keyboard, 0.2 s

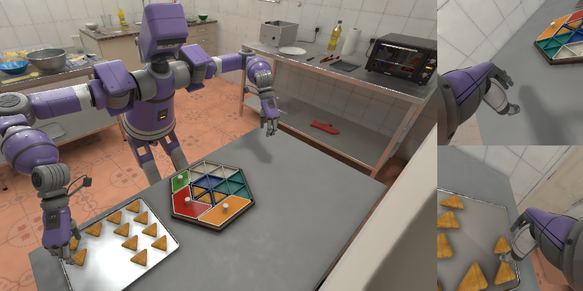R -407 660 345, 1 100 0, 22 0 -98, 40, tips 15 9 125, 15 85 125, 6 44 74, -10 40 66. L 225 594 877, 0 100 0, -35 0 93, 50, tips 15 -15 125, 24 -79 126, 7 -79 125, -10 -40 66. Base. Camera 1602, 1 62 79, 100 -2 0

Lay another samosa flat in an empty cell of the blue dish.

R> a3 f3 s3 e1 L> x1
